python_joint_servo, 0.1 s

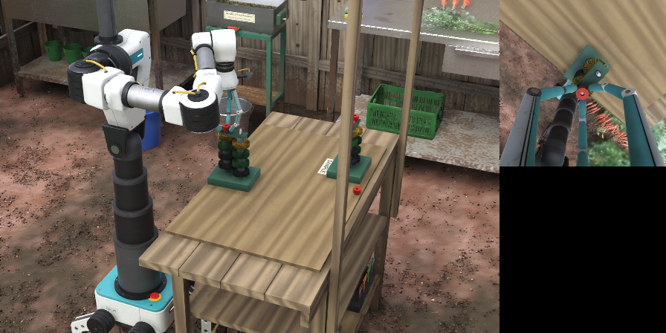R joints 89 10 -80 130 95 -99 -162, 320 113 212, 0 0 -100, 20 -98 0, 28, tips 0 -20 199, 18 10 199, -18 10 199. Torso joints 423. Base. Camera 1214 -1782 1290, -34 79 -51, 92 39 0
arm.servo_j([1.555, 0.177, -1.394, 2.269, 1.662, -1.720, -2.820])
arm.gripper.move(0.028)
arm.move_thumb(0.000, -0.020, 0.199)
arm.move_index(0.018, 0.010, 0.199)
arm.move_middle(-0.018, 0.010, 0.199)
torso.move(0.423)
base.move(0.000, 0.000, 0.000)

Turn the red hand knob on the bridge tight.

arm.servo_j([1.555, 0.177, -1.393, 2.269, 1.662, -1.720, -2.818])
arm.gripper.move(0.017)
arm.move_thumb(0.000, -0.013, 0.198)
arm.move_index(0.009, 0.005, 0.197)
arm.move_middle(-0.010, 0.006, 0.197)
